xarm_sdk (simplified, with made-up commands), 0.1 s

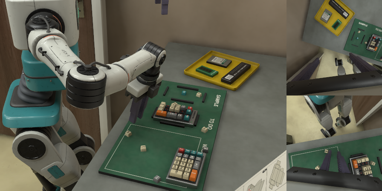R 316 -255 868, -17 19 -97, 72 70 1, 24. L 480 180 1100, 0 0 -100, 0 -100 0, 128. Base. Camera 182 -1251 1580, 13 84 -53, 99 -15 1
right.set_servo_cartesian([315.7, -255.4, 868.1, 179.5, -14.5, 134.1])
right.set_gripper_position(159)
left.set_servo_cartesian([479.6, 180.0, 1100.2, 179.9, 0.0, 0.0])
left.set_gripper_position(850)
base.move(0.0, 0.0, 0.0)

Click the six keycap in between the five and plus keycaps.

right.set_servo_cartesian([287.1, -270.3, 857.1, 179.9, -14.9, 130.6])
left.set_servo_cartesian([479.7, 180.1, 1100.0, 180.0, -0.1, 0.0])
base.move(0.1, 0.1, 0.0)
